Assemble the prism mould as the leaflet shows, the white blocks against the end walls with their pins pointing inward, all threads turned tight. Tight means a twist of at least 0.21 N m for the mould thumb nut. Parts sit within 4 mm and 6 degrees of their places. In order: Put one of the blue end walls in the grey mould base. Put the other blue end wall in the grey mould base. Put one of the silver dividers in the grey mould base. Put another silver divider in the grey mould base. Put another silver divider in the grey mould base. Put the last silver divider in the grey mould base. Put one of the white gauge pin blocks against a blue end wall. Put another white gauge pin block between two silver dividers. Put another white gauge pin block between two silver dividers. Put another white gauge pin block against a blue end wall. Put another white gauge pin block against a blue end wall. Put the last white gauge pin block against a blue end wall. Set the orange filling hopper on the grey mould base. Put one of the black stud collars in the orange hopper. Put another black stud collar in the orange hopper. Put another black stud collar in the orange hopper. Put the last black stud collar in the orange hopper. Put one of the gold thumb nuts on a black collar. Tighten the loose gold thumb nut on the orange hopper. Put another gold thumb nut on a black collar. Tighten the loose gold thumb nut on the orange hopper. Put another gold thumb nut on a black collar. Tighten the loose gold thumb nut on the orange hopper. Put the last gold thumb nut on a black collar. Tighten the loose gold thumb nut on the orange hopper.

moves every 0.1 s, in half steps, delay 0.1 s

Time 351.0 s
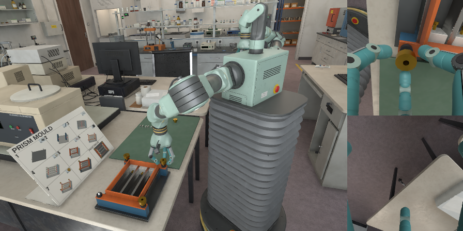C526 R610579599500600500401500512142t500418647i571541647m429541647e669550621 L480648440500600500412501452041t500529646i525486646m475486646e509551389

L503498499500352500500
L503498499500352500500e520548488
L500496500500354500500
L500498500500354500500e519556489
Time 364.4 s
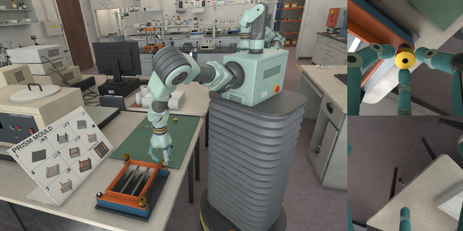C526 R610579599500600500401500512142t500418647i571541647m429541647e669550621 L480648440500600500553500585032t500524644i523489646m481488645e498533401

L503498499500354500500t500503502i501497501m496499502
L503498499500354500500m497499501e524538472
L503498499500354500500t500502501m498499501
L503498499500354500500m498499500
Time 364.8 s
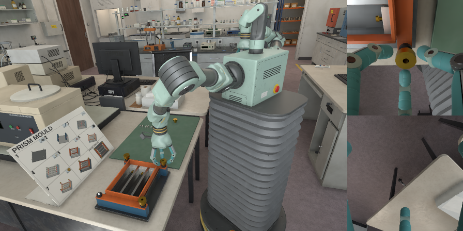C526 R610579599500600500401500512142t500418647i571541647m429541647e669550621 L480648440500600500468500595038t500527646i524487647m477487646e503539395

L503498499500354500500
L502498501500354500500e520540479
L502498501500354500500
L500498500500354500500e523544478
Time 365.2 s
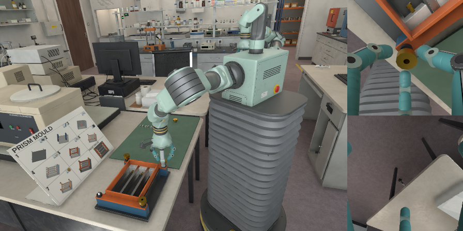C526 R610579599500600500401500512142t500418647i571541647m429541647e669550621 L480648440500600500406500535039t500527647i524486647m476486646e507546391

L501498498500354500500
L501498498501354498500
L502498501500354500500e519550485
L502498501500354500500
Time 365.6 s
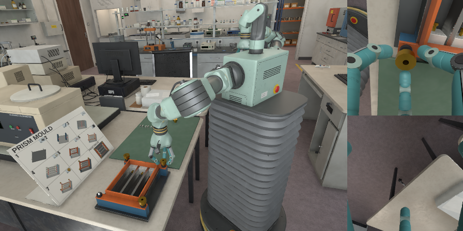C526 R610579599500600500401500512142t500418647i571541647m429541647e669550621 L480648440500600500413500450039t500527647i524486647m476486646e511553388

L502498501500354500500
L501498498500354500500
L501498498500354500500e519552489
L501500498500354500500
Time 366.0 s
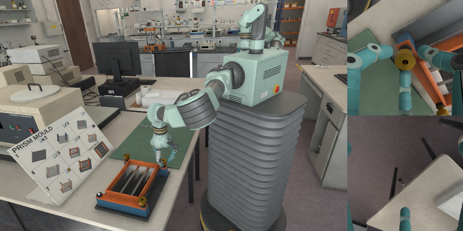C526 R610579599500600500401500512142t500418647i571541647m429541647e669550621 L480648440500600500483500401039t500527647i524486647m476486646e514561385

L500500500501358498500
L500500500501376498500e516550495
L501500498500400500500
L503500499500438500500
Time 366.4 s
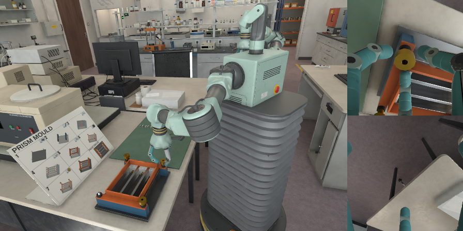C526 R610579599500600500401500512142t500418647i571541647m429541647e669550621 L480648440500600500560500420039t500527647i524486647m476486646e518571384

L503500499500470500500
hold
hold
Lm500500501
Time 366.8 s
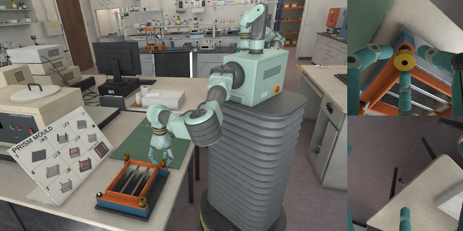C526 R610579599500600500401500512142t500418647i571541647m429541647e669550621 L480649440500600500575500434039t500527647i524486647m476486646e519574384

hold
Lt500499500i499500500
L503498499500498500500t500491500i492504500m507504500
L501498498500494500500t500496499i495502498m505503498e502512501
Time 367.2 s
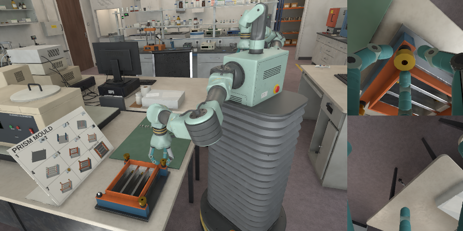C526 R610579599500600500401500512142t500418647i571541647m429541647e669550621 L480648440500600500575500434038t500527647i524486647m476486647e519574384

L501500498500496500500t500486494i482510491m519511491e502512501
L500498500500500500500t500476487i470517480m530518480e499510502
L500498500500508500500t500474486i468518478m531518479
L502496501500514500500t500480490i474515484m525514485
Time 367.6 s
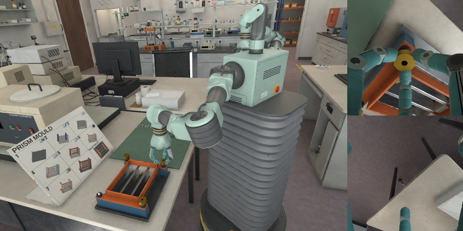C526 R610579599500600500401500512142t500418647i571541647m429541647e669550621 L480649440500600500576500435022t500519645i517490644m484491644e519576384

L503496499502532501500t500480490
L503496499501560503500i474516483m525512484
L503496499499592502500m526511484
L503498499500620500500e480452503
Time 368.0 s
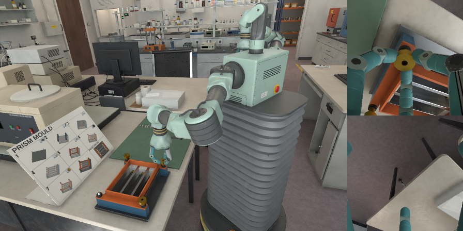C526 R610579599500600500401500512142t500418647i571541647m429541647e669550621 L480649440500600500558500419022t500519645i516489645m483492645e519574384

L502498501500636500500
L503498499500644500500
L504498500500646500500e478448509
L504498500500646500500
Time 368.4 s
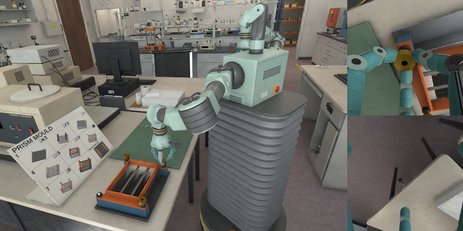C526 R610579599500600500401500512142t500418647i571541647m429541647e669550621 L480649440500600500481500402022t500519645i516489645m483492645e515565385

L504498500500644500500t500478488i473519480m530512480
L505498498500646500500t500475485i470520476m533513476
L505498498500646500500t500472483i467522473m536515473e479460514
L505498498500646500500
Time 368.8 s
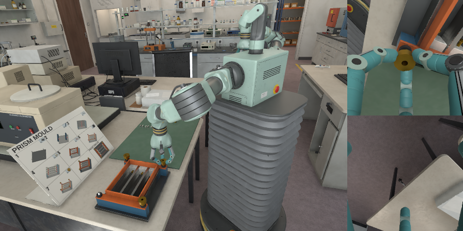C526 R610579599500600500401500512142t500418647i571541647m429541647e669550621 L480649440500600500412500452021t500519645i516490645m483492645e511556387

L504498497500644500500
L504498497500644500500m536514473
L504498497500646500500
L505498496500646500500e477462522
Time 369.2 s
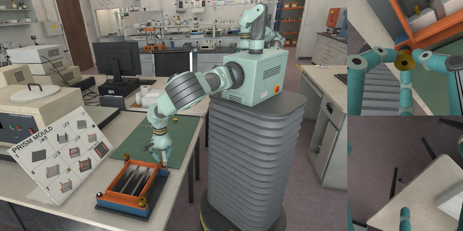C526 R610579599500600500401500512142t500418647i571541647m429541647e669550621 L480649441500600500407500536021t500519645i516490645m484492644e507549390

L505498496500646500500
L503498495502644501500
L502498496502644501500e479466523
L502498496500646500500
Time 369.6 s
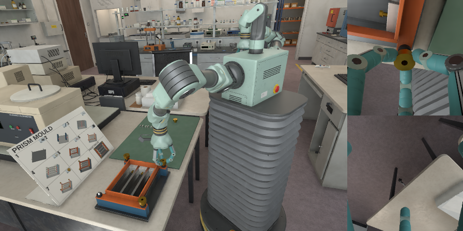C526 R610579599500600500401500512142t500418647i571541647m429541647e669550621 L480649440500600500469500595021t500519645i517490645m484492644e503542394

L502498496499646502500
L502498496499646502500
L501498498500646500500e476470530
L501498498500646500500i466522471m536514473
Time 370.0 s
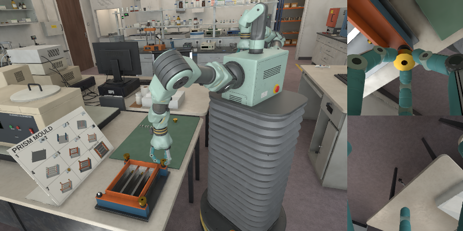C526 R610579599500600500401500512142t500418647i571541647m429541647e669550621 L480649440500600500553500585021t500519645i517490645m484492644e499536399

L501498498500632500500
L501498498502612501500
L500498500500578500500
L500498500500542500500
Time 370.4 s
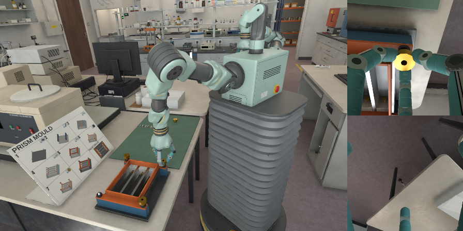C526 R610579599500600500401500512142t500418647i571541647m429541647e669550621 L480649440500600500597500524021t500518645i517491645m485491644e495531405

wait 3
L500496500t500480489i474516482m526512483
Lt500494497i491505496m509503496
L500494500500496500500t500501500i501500500m499500500
L503494499500488500500t500502500i502499500m499499500
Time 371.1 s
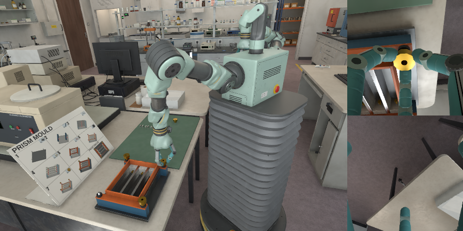C526 R610579599500600500401500512142t500418647i571541647m429541647e669550621 L480649440500600500599500512022t500519645i518490645m484491645e493530406

L503494499500462500500t500502500i503499500m498498500
L503494499500430500500t500503500i503498500m498498500
L503494499500394500500
L504494497500372500500
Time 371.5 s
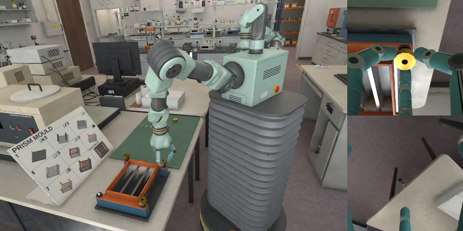C526 R610579599500600500401500512142t500418647i571541647m429541647e669550621 L480648440500600500595500531029t500523645i521489645m481489645e495530405

L503496499500360500500t500502500i502499500m497498500e529534461
L501496498500356500500t500503501i502498501m496498501
L501498498500354500500m496498501
L501498498500354500500
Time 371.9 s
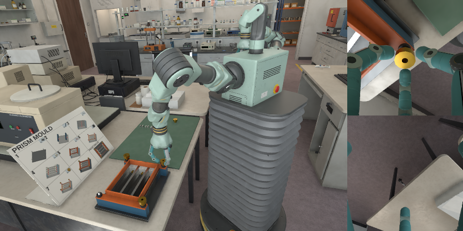C526 R610579599500600500401500512142t500418647i571541647m429541647e669550621 L480648440500600500543500590035t500526646i523488646m479488645e500535399

L503498499500354500500t500501500
L503498499500354500500t500501500m499499500e523538473
L503498499500354500500
L503498499500354500500
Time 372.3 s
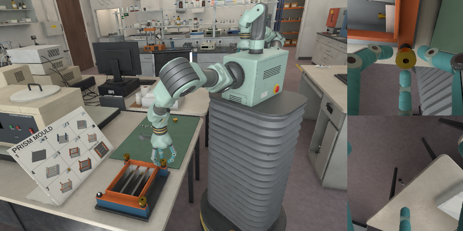C526 R610579599500600500401500512142t500418647i571541647m429541647e669550621 L480648440500600500458500591038t500527646i524486646m476487646e504541394

L503498499500354500500e524542476
L502498501500354500500
L502498501500354500500
L502498501501354498500
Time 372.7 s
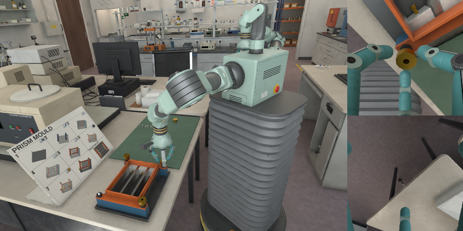C526 R610579599500600500401500512142t500418647i571541647m429541647e669550621 L480648440500600500403500525039t500528646i524486647m476486646e508548390

L501498498501354498500e519544485
L501498498500352500500
L501498498500352500500e521550486
L503498499500354500500
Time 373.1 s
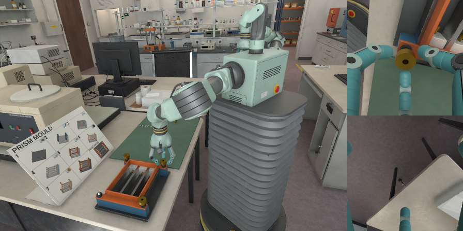C526 R610579599500600500401500512142t500418647i571541647m429541647e669550621 L480648440500600500420500441039t500528646i524486647m476486646e512555387

L500498500500354500500e520554488
L500500500500354500500
L500500500500354500500
L501500498500358500500e518558496
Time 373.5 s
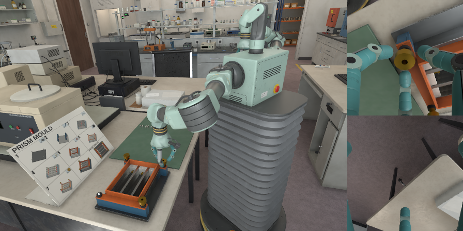C526 R610579599500600500401500512142t500418647i571541647m429541647e669550621 L480648440500600500495500400039t500528646i524486647m476486646e516564385

L501500498501374498500
L503502499501398498500
L503500499500438500500
L503498499500470500500
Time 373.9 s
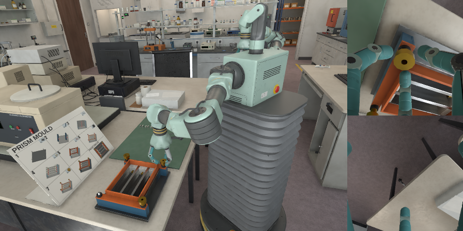C526 R610579599500600500401500512142t500418647i571541647m429541647e669550621 L480649440500600500567500426039t500528646i524486647m476486646e519574384

Lm499500501
hold
hold
hold
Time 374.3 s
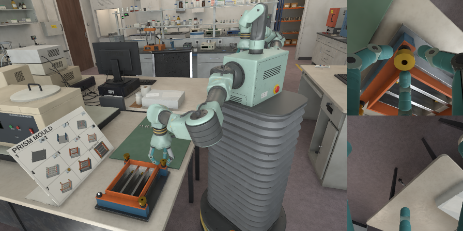C526 R610579599500600500401500512142t500418647i571541647m429541647e669550621 L480649440500600500576500435039t500528646i524486647m476486646e519575384

L501500498500498500500t500495500i495503500m504503500e503508499
L501500498500496500500t500493500m505503500e501514503
L501500498500498500500t500492497i489506496m511506496
L501500498500504500500t500481491i476514486m524514486
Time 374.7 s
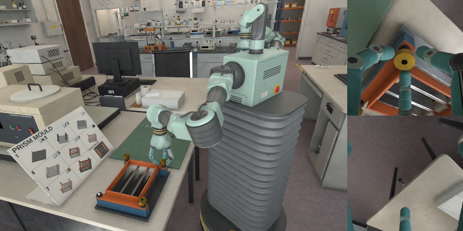C526 R610579599500600500401500512142t500418647i571541647m429541647e669550621 L480649440500600500577500436032t500524646i521488647m479488646e520576384

L501498498500510500500t500472484i466520474m534520475
L503496499500518500500i466519474
L503496499500540500500t500481490i473516482m525513484
L502496501499568502500t500482491i474516483m524511486
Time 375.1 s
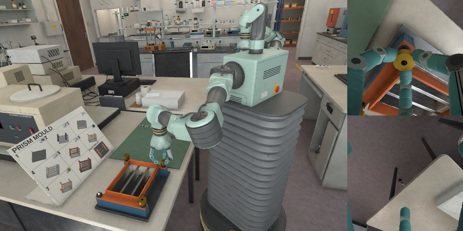C526 R610579599500600500401500512142t500418647i571541647m429541647e669550621 L480649440500600500574500432021t500518644i517490645m484492644e520576384

L502496501499600502500m525511485e483460503
L503496499500622500500
L503496499500632500500
L503496499500636500500e481450506
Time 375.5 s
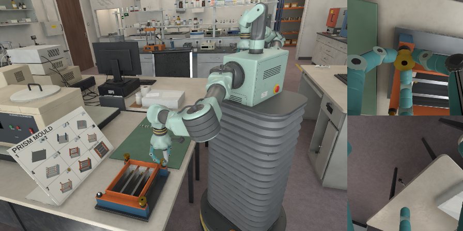C526 R610579599500600500401500512142t500418647i571541647m429541647e669550621 L480649440500600500530500405022t500518645i517489645m483492645e517570384

L504496500500638500500t500479489i472519479m529513481
L504496500500638500500t500477486i469521475m532514477
L505498498500638500500t500474484i466522472m535516474
L505498498500638500500m535515473e480456512
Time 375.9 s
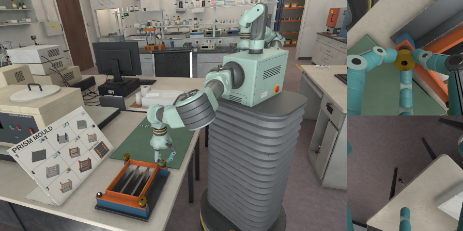C526 R610579599500600500401500512142t500418647i571541647m429541647e669550621 L480649440500600500450500413021t500518645i516490645m483492645e513561386

L505496498500638500500
L505498498500638500500
L505498496500636500500e481462515
L505498496500636500500
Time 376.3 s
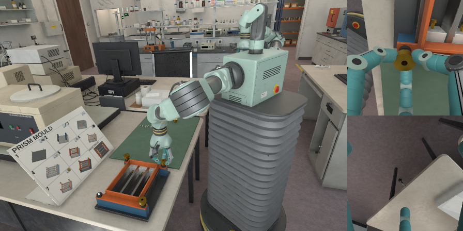C526 R610579599500600500401500512142t500418647i571541647m429541647e669550621 L480649440500600500402500479021t500518644i516490645m483492644e509553388

L505498496500638500500
L505498496500638500500i467522472m536514474
L505498496500638500500e477466522
L503498495500636500500
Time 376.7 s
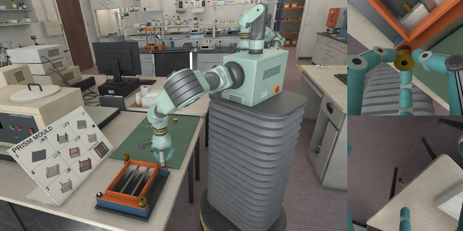C526 R610579599500600500401500512142t500418647i571541647m429541647e669550621 L480649441500600500418500558021t500518645i516490645m484492644e506546392

L503498495500638500500
L501498494500634500500
L501498494499618502500
L500498496499598502500e485482517
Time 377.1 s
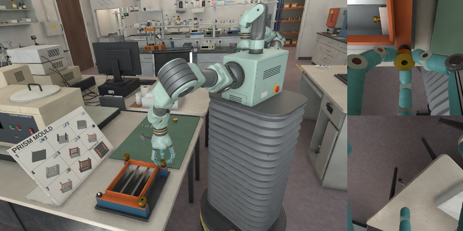C526 R610579599500600500401500512142t500418647i571541647m429541647e669550621 L480649440500600500487500599021t500518645i517491645m484492644e502540396

L500498496500576500500
L500498496500562500500
L500498496500552500500m535513474
L500498496500546500500
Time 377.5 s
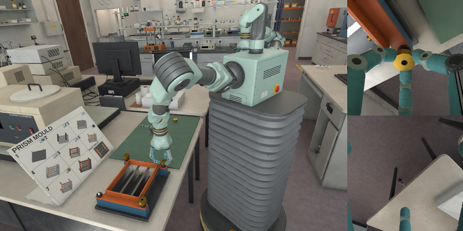C526 R610579599500600500401500512142t500418647i571541647m429541647e669550621 L480649440500600500538500592021t500518645i517490645m484492644e499537398

L500498496500532500500
hold
L499498497
hold
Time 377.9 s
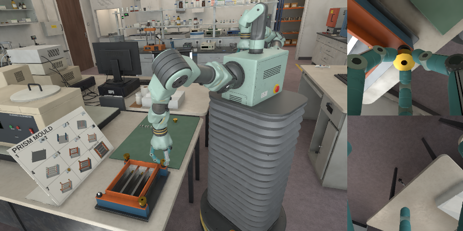C526 R610579599500600500401500512142t500418647i571541647m429541647e669550621 L480649440500600500558500582021t500518644i517490645m485492644e498535400

hold
hold
hold
hold
L499498497499530502500
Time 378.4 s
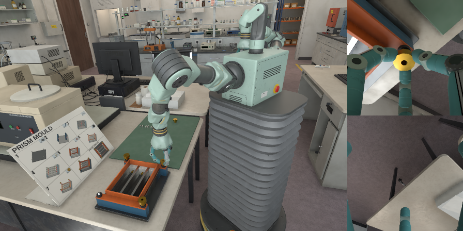C526 R610579599500600500401500512142t500418647i571541647m429541647e669550621 L480649440500600500558500582021t500518644i517491645m485491644e498535400

L499498497499562502500
L499498497499586502500i466522471m535512474
L499498497500586500500
L501498498500562500500i466524470m537510474
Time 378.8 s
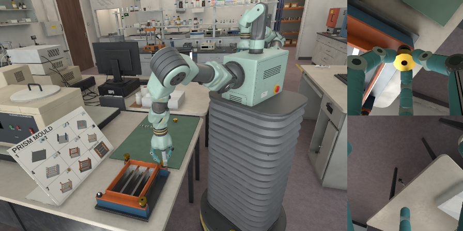C526 R610579599500600500401500512142t500418647i571541647m429541647e669550621 L480649440500600500578500562021t500518644i516489645m484493644e496533402

hold
Li467524471
hold
hold
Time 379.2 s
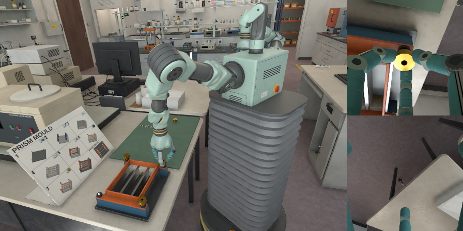C526 R610579599500600500401500512142t500418647i571541647m429541647e669550621 L480649440500600500592500539021t500518644i517489645m484492644e495532404

L501498498500532500500e497498505
L501498498500562500500
L501498498500586500500
L500498500500586500500m537509475
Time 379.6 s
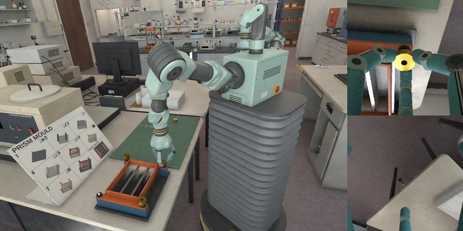C526 R610579599500600500401500512142t500418647i571541647m429541647e669550621 L480649440500600500597500525021t500518644i517489645m484492644e494531405

L500498500500562500500t500475485i468526472
L500498500502534501500i469529469m538505474
Li470532468m539503475
Li471533469m540502475
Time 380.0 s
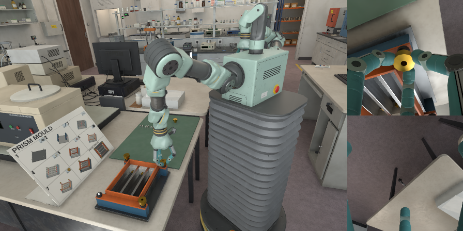C526 R610579599500600500401500512142t500418647i571541647m429541647e669550621 L480649440500600500599500486021t500517644i513485645m482496644e492529409

Li473533471
hold
Li473534471m540500475
L500498500500504500500
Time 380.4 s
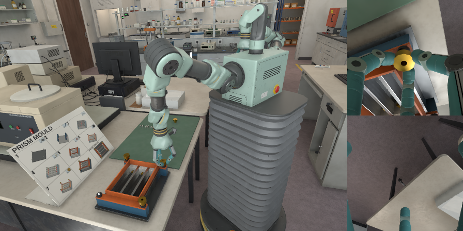C526 R610579599500600500401500512142t500418647i571541647m429541647e669550621 L480649440500600500599500485021t500517644i514485645m482496644e492528409

L500498500500518500500
L500498500500534500500t499476485i474535470m541499475
L500498500500546500500
L500498500500548500500t499476485i474536470m541497475
